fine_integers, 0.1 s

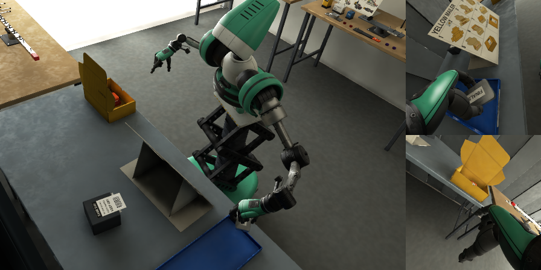R 253 -454 874, 19 4 -98, 97 17 20, 72, tips 15 -12 123, 15 105 123, 6 43 74, -10 41 66, -21 39 59. L 334 607 922, 2 3 -100, -79 62 0, 49, tips 15 -14 124, 23 -78 125, 6 -78 125, -10 -42 56, -22 -42 51. Base. Camera 922 1122 2059, -39 -60 -70, -89 44 12
25259,-45375,87450,19367,23019,2307,7170,1529,-1240,12278,1473,10524,12317,618,4336,7404,-969,4057,6603,-2108,3927,5942,33378,60731,92177,-13610,28015,237,4944,1502,-1396,12439,2317,-7840,12532,575,-7840,12532,-997,-4239,5593,-2185,-4166,5066,0,0,0

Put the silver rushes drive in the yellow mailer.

25252,-45398,87441,19368,23019,2313,7193,1515,-1245,12275,1470,10527,12314,619,4336,7413,-971,4059,6607,-2091,3907,5954,31673,58158,93058,-11162,29208,154,3501,1924,-5701,11025,2125,-5577,12032,530,-5585,11827,-1010,-4264,5588,-2111,-4083,5108,12,6,-5
